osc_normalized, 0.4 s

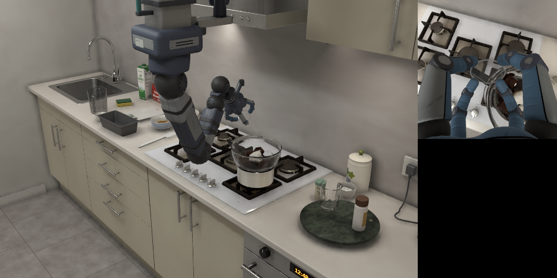R 442 161 1200, 66 25 -71, -23 -83 -50, 49, tips 0 -31 146, 33 -1 146, -1 34 146, -33 -1 146. Base. Camera -749 -1265 1903, 53 75 -40, 81 -58 -1

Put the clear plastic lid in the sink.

[0.000, 0.000, 0.000, 0.000, 0.000, 0.000, 0.54, 0.000, 0.000, 0.000, 0.000, 0.000, 0.000, 0.000, 0.000, 0.000, 0.000, 0.000, 0.000, -0.218, 0.665, -0.022]
